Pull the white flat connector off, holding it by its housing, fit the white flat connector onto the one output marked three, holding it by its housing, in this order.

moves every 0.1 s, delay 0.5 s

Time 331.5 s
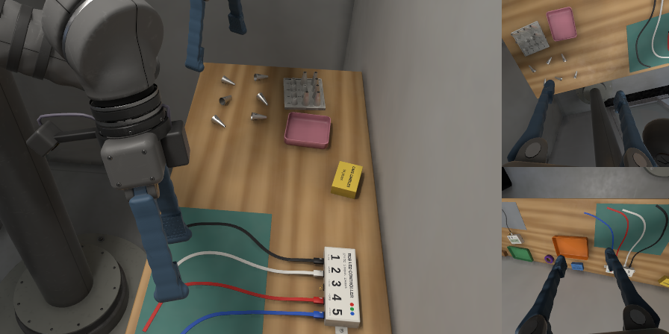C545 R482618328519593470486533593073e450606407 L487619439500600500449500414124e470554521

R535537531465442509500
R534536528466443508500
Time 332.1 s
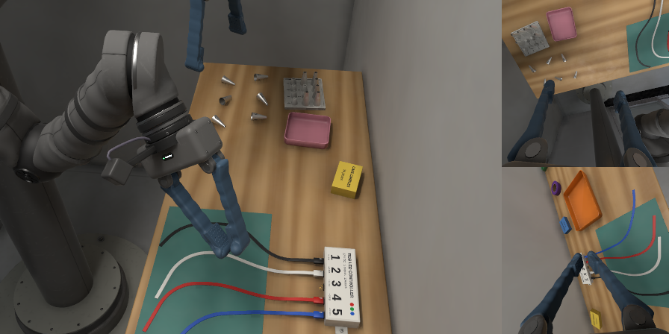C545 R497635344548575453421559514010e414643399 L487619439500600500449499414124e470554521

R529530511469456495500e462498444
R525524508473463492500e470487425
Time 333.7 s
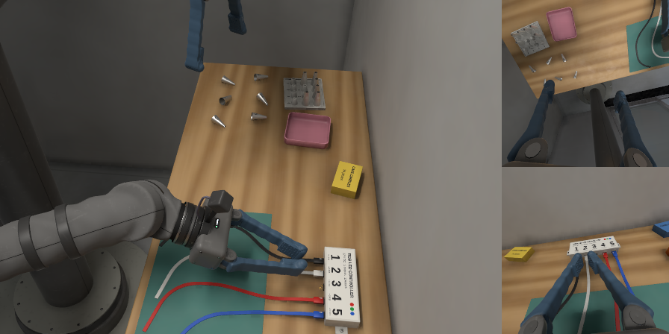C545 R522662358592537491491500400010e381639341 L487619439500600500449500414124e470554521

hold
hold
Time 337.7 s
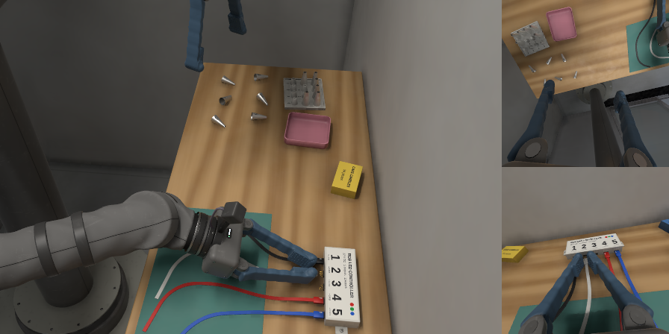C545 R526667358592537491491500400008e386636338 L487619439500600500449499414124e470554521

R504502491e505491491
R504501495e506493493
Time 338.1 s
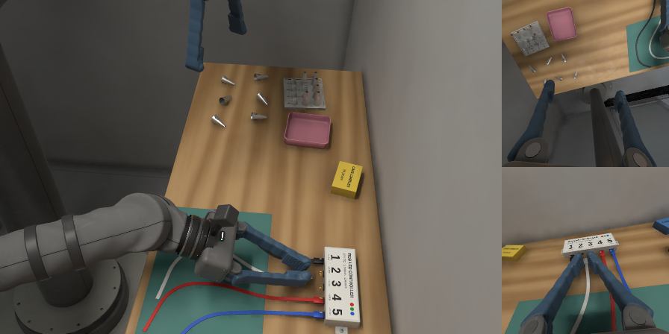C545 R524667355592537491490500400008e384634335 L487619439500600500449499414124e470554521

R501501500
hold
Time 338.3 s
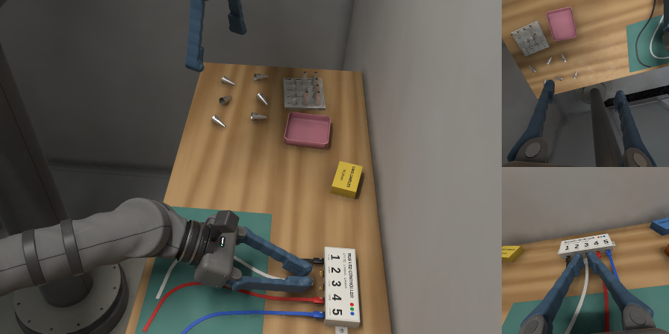C545 R524667353592537491491500400008e385632333 L487619439500600500449500414124e470554521

hold
R501500500
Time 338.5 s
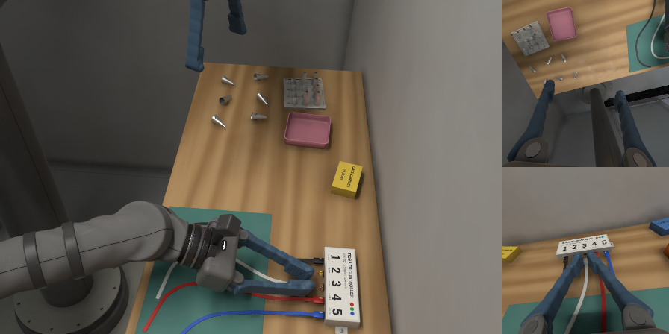C545 R525667352592537491491500400008e386631332 L487619439500600500449500414124e470554521

R503500500
R504500500
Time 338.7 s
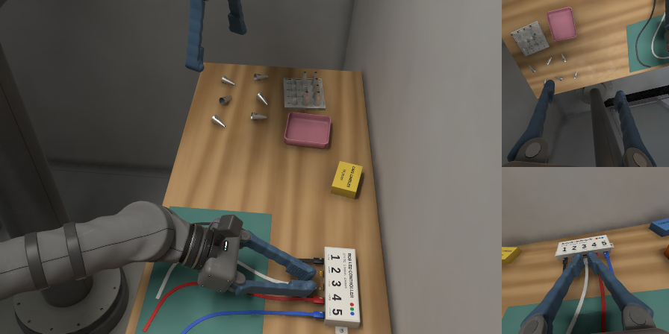C545 R525667352592537491491500400008e387630331 L487619439500600500449500414124e470554521

R504500499
R504499499
R504499499
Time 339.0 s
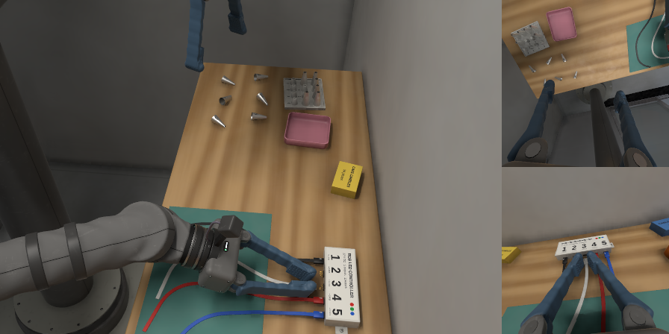C545 R525667352592537491491500400008e387630331 L487619439500600500449500414124e470554521

R505499499
R505499499
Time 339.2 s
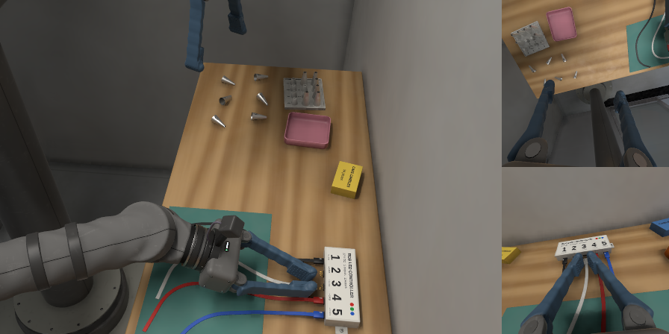C545 R526667352592537491491500400008e387630331 L487619439500600500449500414124e470554521

R506499499
R507499498
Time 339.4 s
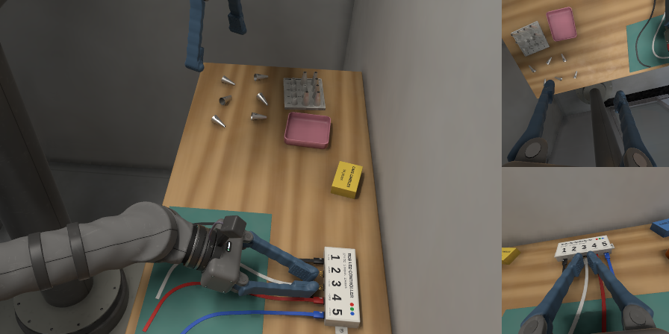C545 R526667352592537491491500400008e388630331 L487619439500600500449500414124e470554521

R507499498
R507499498
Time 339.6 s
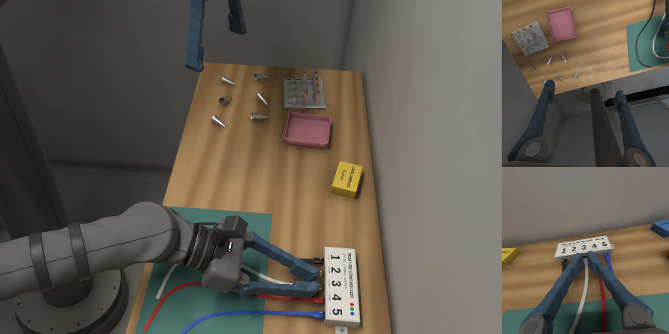C545 R527667352592538491491500400008e388630331 L487619439500600500449500414124e470554521

hold
hold
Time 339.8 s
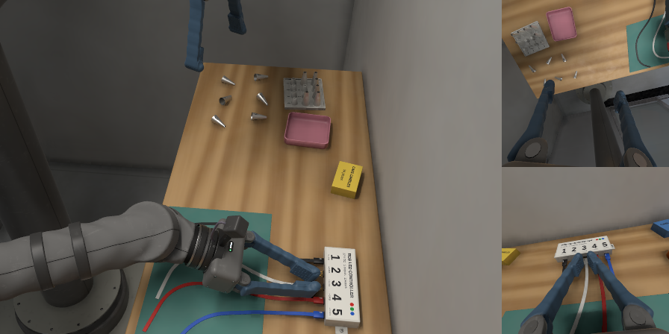C545 R527667352592538491491500400008e388630331 L487619439500600500449500414124e470554521

R503499499
R501499499
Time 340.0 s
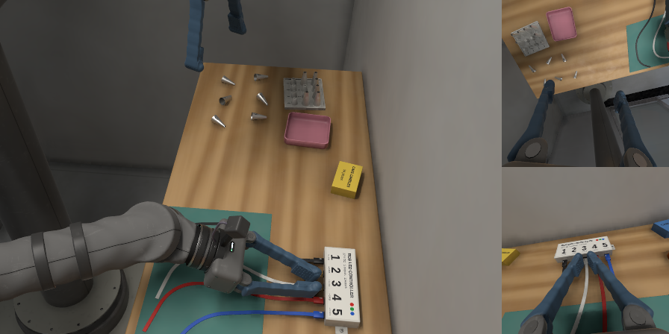C545 R527667351592538492491500400008e389630331 L487619439500600500449500414124e470554521

R500500500
R499500500
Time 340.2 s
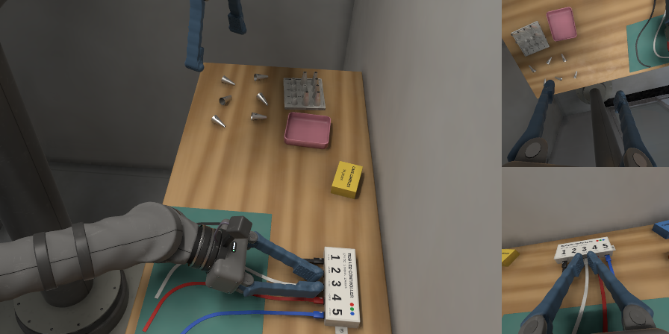C545 R528667351592538491491500400008e389630331 L487619439500600500449500414124e470554521

hold
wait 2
R500500500500500500510
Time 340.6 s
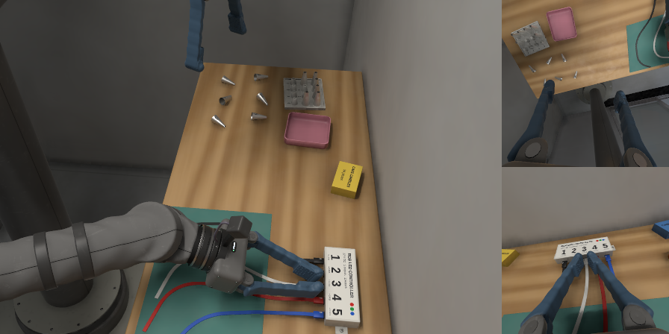C545 R528667351592538491491500400008e389630331 L487619439500600500449500414124e470554521

R500500500500500500505
hold
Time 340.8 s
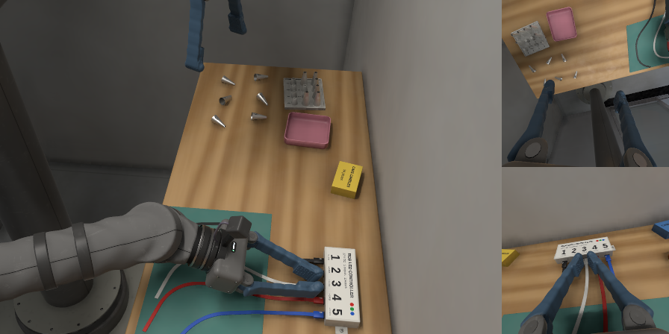C545 R528667351592537491491500400008e389630332 L487619439500600500449499414124e470554521

hold
R501500497
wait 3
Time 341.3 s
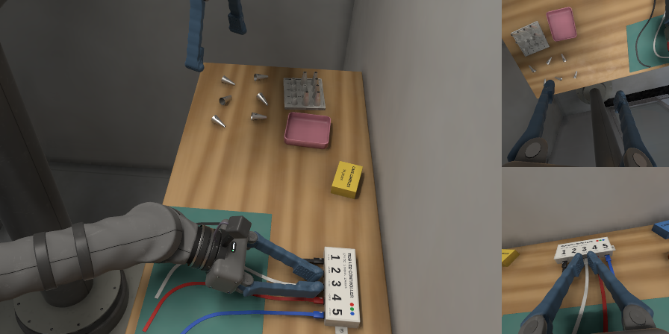C545 R528667351592537491491500400008e389630332 L487619439500600500449500414124e470554521

R498499499
R494496499
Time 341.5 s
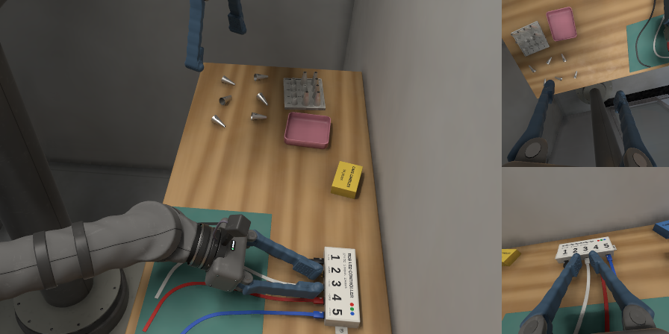C545 R528667352592537491491500400014e389630332 L487619439500600500449499414124e470554521

R488488500
R483480502
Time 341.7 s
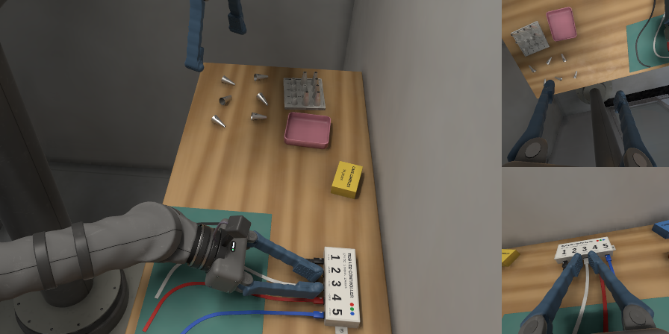C545 R528667352592537491491500400012e389630332 L487619439500600500449500414124e470554521

R486482503
hold
hold
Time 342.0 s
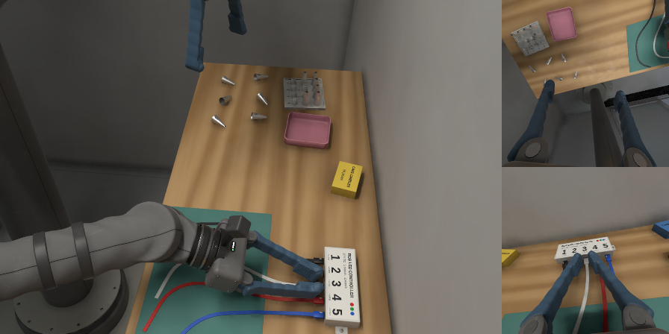C545 R528667352592537491491500400013e389630332 L487619439500600500449500414124e470554521

R500499500
hold
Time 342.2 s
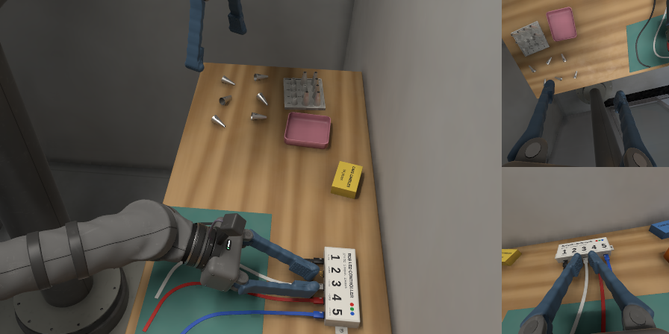C545 R525665351592537491490500400013e388630330 L487619439500600500449499414124e470554521

hold
R486485501500500500537
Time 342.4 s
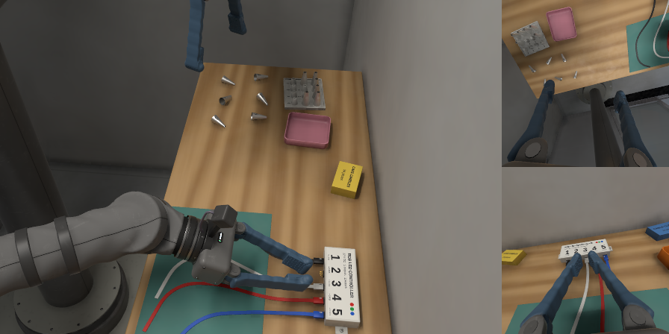C545 R523662352592537491490500400013e386628328 L487619439500600500449499414124e470554521

R472470503
R464461503
R467464504
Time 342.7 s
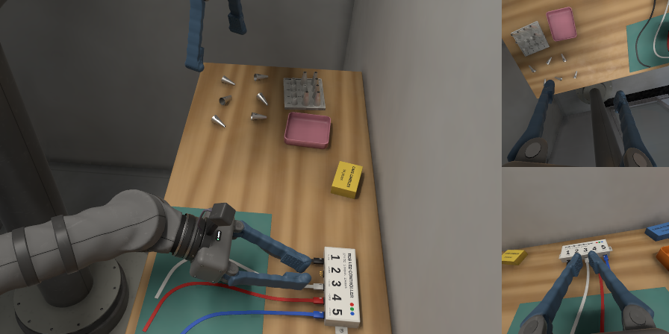C545 R523661352592537491491500400013e385627328 L487619439500600500449499414124e470554521

R478475503
hold
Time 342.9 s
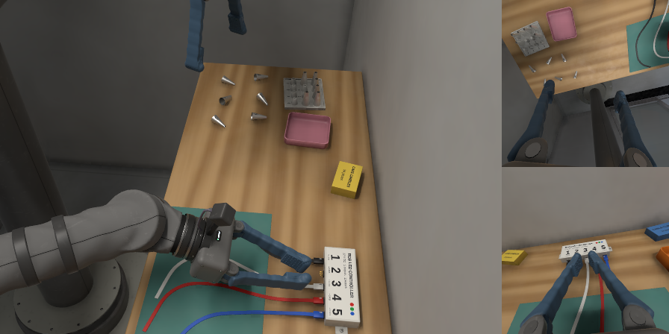C545 R523661352592537491491500400013e385627328 L487619439500600500449500414124e470554521

hold
hold
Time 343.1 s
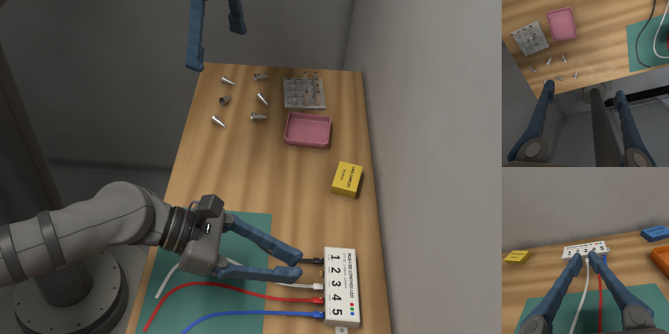C545 R517656352592537491490500400013e382625325 L487619439500600500449499414124e470554521

hold
hold
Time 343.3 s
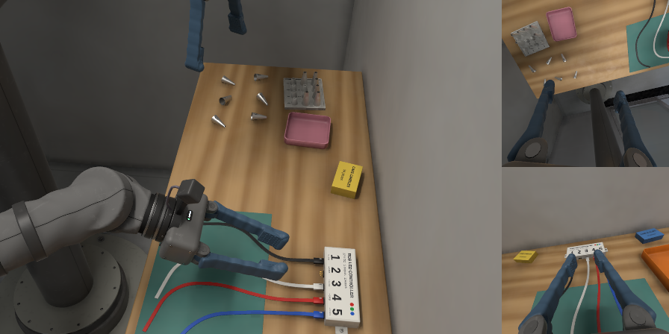C545 R512650353592537491490500400048e379621321 L487619439500600500449499414124e470554521

hold
hold
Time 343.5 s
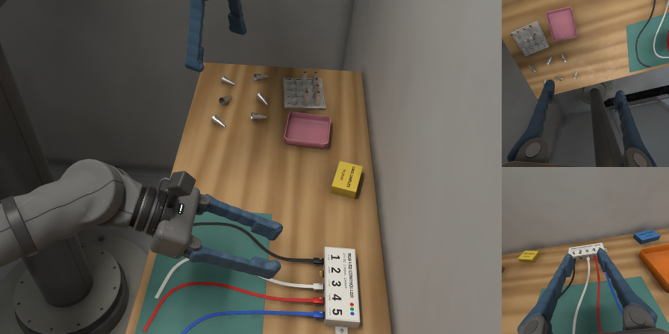C545 R510648353592538491491500400050e377619319 L487619439500600500449499414124e470554521

hold
hold
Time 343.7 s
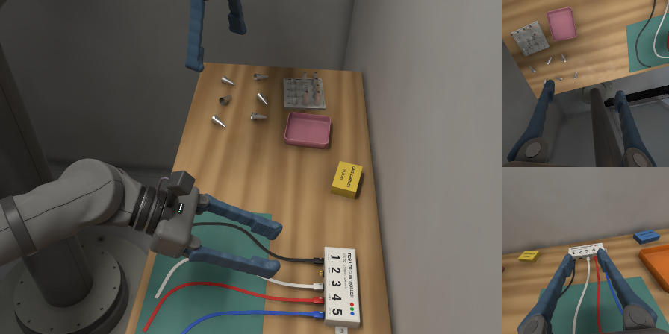C545 R510648353592537491491500400050e377619319 L487619439500600500449499414124e470554521

hold
hold
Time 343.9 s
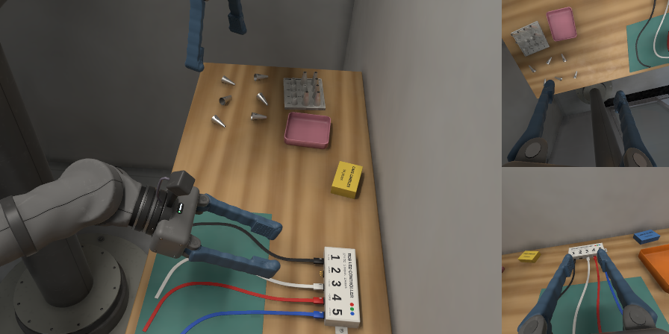C545 R510648353592537491491500400050e377619319 L487619439500600500449500414124e470554521

hold
hold
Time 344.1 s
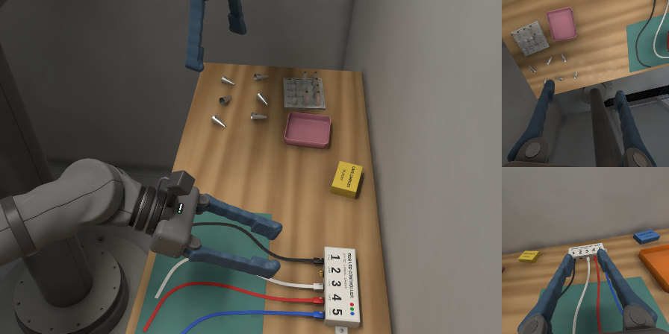C545 R510648353592537491491500400050e377619319 L487619439500600500449500414124e470554521

hold
